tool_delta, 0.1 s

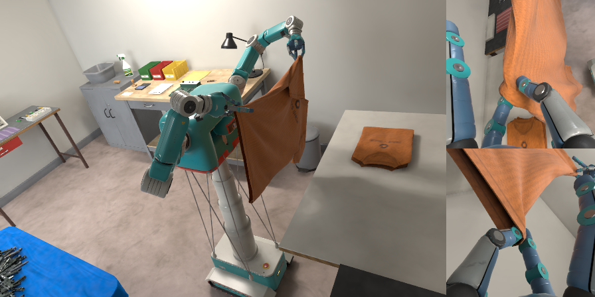R -72 492 1014, 68 48 55, 38 -88 29, 0, tips 0 -2 123, 75 0 122, 0 4 127, -75 0 122. L 227 563 1522, -16 52 -84, -99 -9 13, 0, tips 0 2 125, 83 0 119, 0 -11 126, -83 0 119. Base. Camera 2000, -13 54 83, 97 23 0

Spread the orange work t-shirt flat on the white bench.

R503493505500500500500t500530473i501500500m500451452r500500500 L491501502500499500500t500468471i502500498m500544456r499500498 B500500500
